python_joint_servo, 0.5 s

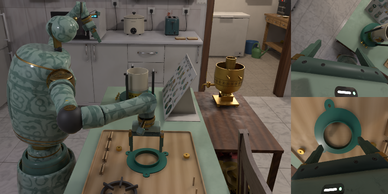R joints 107 97 -92 110 -125 108 -87, 401 -519 60, 0 1 -100, -91 41 0, 110. L joints 162 74 -95 121 161 -135 100, 415 341 346, 42 0 -91, -1 -100 0, 110. Torso joints 179. Base. Camera 41 -1369 705, 35 84 -41, 92 -38 1
right.servo_j([1.872, 1.691, -1.606, 1.913, -2.174, 1.879, -1.522])
right.gripper.move(0.110)
left.servo_j([2.833, 1.291, -1.655, 2.115, 2.817, -2.362, 1.745])
left.gripper.move(0.110)
torso.move(0.179)
base.move(0.000, 0.000, 0.000)

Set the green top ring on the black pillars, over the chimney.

right.servo_j([1.859, 1.694, -1.607, 1.887, -2.176, 1.867, -1.554])
